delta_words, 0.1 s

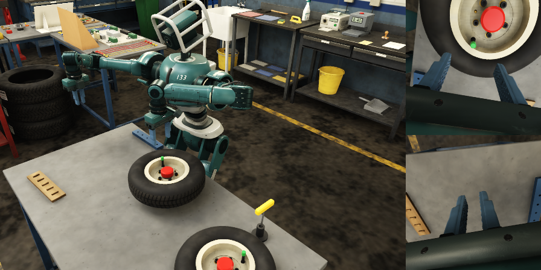R -577 679 1394, 0 100 -1, 65 0 76, 20. L -161 689 1086, 0 100 0, -64 0 -77, 66. Base. Camera 922, 0 53 85, 100 -1 0

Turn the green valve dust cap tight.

done
